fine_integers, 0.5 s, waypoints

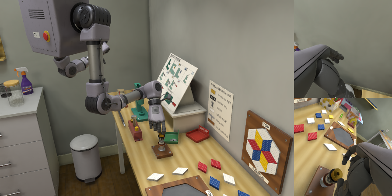R 219 -401 124, 0 0 -100, -70 -72 0, 21, tips 15 21 108, 23 71 109, 5 44 75, -11 40 66, -27 37 59. L 546 418 301, 38 6 -92, 2 -100 -5, 96, tips 15 12 123, 26 -105 124, 5 -106 125, -16 -106 122, -40 -102 103. Camera -637 -1060 779, 70 60 -40, 64 -77 -4
21872,-40134,12442,-29107,11788,3,2109,1545,2116,10807,2310,7097,10923,500,4354,7478,-1129,4002,6636,-2693,3706,5946,54583,41775,30075,-30276,-95,-5991,9600,1502,1197,12309,2592,-10542,12444,500,-10619,12530,-1612,-10636,12167,-3972,-10202,10318

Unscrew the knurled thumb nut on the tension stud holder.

21931,-40228,10180,-28766,12578,9,2030,1545,2216,10807,2277,7047,10896,500,4355,7488,-1126,4023,6585,-2712,3695,5946,54567,41789,30072,-30275,-96,-5985,9600,1500,1195,12310,2592,-10540,12445,500,-10616,12531,-1612,-10635,12167,-3972,-10201,10319
